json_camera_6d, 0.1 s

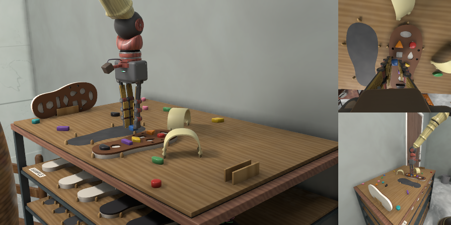R -106 25 1152, 2 97 24, 72 15 -68, 20. Base. Camera 369, -3 -97 -24
{"arm": {"position": [-0.106, 0.025, 1.152], "rotation": [0.694, -0.185, 0.696, 0.720, 0.148, -0.678], "gripper": 0.020}, "base": [0.000, 0.000, 0.000]}

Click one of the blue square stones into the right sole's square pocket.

{"arm": {"position": [-0.085, 0.032, 1.153], "rotation": [0.754, -0.179, 0.632, 0.656, 0.160, -0.737], "gripper": 0.011}, "base": [0.000, 0.000, 0.000]}
